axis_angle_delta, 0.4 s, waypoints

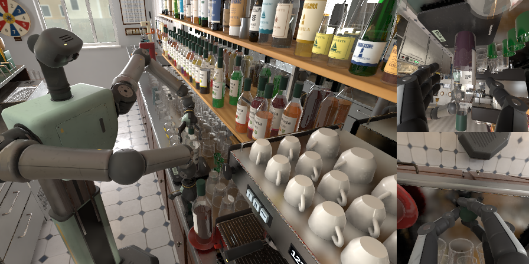R 442 189 23, 5 5 -100, -82 57 -1, 27, tips 0 -13 143, 23 -1 146, 0 32 147, -23 2 146. L 275 494 179, 41 -70 -59, 87 50 1, 89, tips 0 55 145, 23 -53 147, 0 -52 147, -23 -53 147. Camera 776 -425 850, -38 77 -52, 90 44 0

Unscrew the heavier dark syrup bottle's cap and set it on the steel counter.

right position: 0.0 0.0 -0.8; rotation: 0.66 -0.60 -0.45 0.5; gripper: 1.3; thumb: 0.0 1.6 -0.8; index: 0.0 0.4 0.2; middle: 0.0 -2.9 -0.9; ring: 0.0 0.0 0.0
left position: 0.0 0.0 0.0; rotation: 0.84 0.39 0.37 0.4; gripper: 9.0; thumb: 0.0 0.0 0.0; index: 0.0 0.0 0.0; middle: 0.0 0.0 0.0; ring: 0.0 -0.1 0.0
